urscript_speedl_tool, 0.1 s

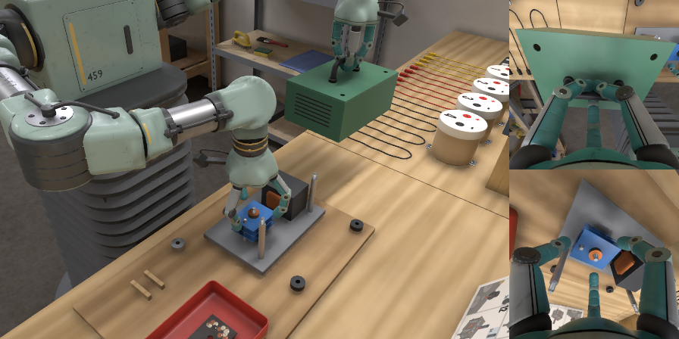R 8 536 589, 4 100 5, 60 -7 80, 77, tips 0 -47 147, 40 23 147, -40 23 146. L 206 338 832, 0 100 0, -16 0 -99, 0, tips 0 4 146, 5 -5 146, -5 -4 147. Base. Camera 632, 1 60 80, 100 -2 0

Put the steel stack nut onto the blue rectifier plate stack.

speedl(in_tool([0.100, -0.104, -0.029, 0.17, 0.01, -0.52]), a=5) # right
rq_move(149) # right
set_thumb([0.000, 0.080, 0.000]) # right
set_index([-0.060, -0.040, 0.000]) # right
set_middle([0.060, -0.040, 0.000]) # right
speedl(in_tool([0.000, 0.000, 0.000, 0.00, 0.00, 0.00]), a=5) # left
rq_move(169) # left
set_thumb([0.000, 0.000, 0.000]) # left
set_index([0.000, 0.000, 0.000]) # left
set_middle([0.000, 0.000, 0.000]) # left
set_base([0.000, 0.000, 0.00])
